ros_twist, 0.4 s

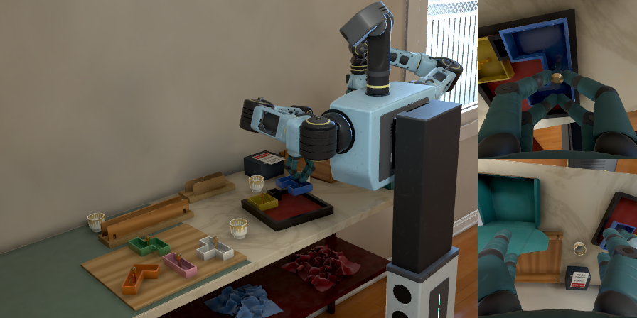R 337 -320 299, 0 0 -100, 0 100 0, 112, tips 19 -66 131, 19 66 131, -19 66 131, -19 -66 131. L 420 -96 98, -1 4 -100, -42 -91 -3, 8, tips 19 12 130, 19 -12 130, -19 -5 131, -19 5 130. Base. Camera -835 1349 872, 69 -64 -34, -69 -72 -6

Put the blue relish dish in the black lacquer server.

right_twist: {linear: {x: 0.000, y: 0.000, z: 0.000}, angular: {x: 0.00, y: 0.00, z: 0.00}}
right_gripper: {position: 0.112}
right_thumb: {thumb_x: 0.000, thumb_y: 0.000, thumb_z: 0.000}
right_index: {index_x: 0.000, index_y: 0.000, index_z: 0.000}
right_middle: {middle_x: 0.000, middle_y: 0.000, middle_z: 0.000}
right_ring: {ring_x: 0.000, ring_y: 0.000, ring_z: 0.000}
left_twist: {linear: {x: -0.009, y: -0.002, z: -0.022}, angular: {x: 0.01, y: -0.02, z: 0.00}}
left_gripper: {position: 0.000}
left_thumb: {thumb_x: 0.000, thumb_y: 0.000, thumb_z: 0.000}
left_index: {index_x: 0.000, index_y: 0.000, index_z: 0.000}
left_middle: {middle_x: 0.000, middle_y: 0.000, middle_z: 0.000}
left_ring: {ring_x: 0.000, ring_y: 0.000, ring_z: 0.000}
cmd_vel: {linear: {x: 0.000, y: 0.000}, angular: {z: 0.000}}
